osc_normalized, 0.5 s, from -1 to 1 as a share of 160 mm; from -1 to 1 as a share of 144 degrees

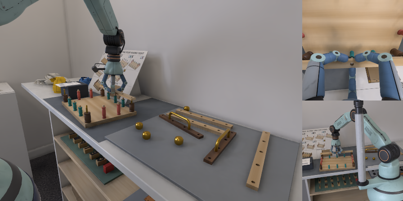R 483 326 69, -3 2 -100, 61 79 0, 24, tips 0 -20 131, 15 6 131, -21 11 132. Base. Camera 33 -362 284, 69 66 -30, 70 -71 3

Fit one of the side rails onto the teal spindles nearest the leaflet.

[-0.011, -0.006, -0.011, 0.000, 0.000, 0.000, 0.87, 0.000, 0.000, 0.000, -0.001, 0.006, 0.002, 0.000, 0.000, 0.000, 0.000, 0.000, 0.000]
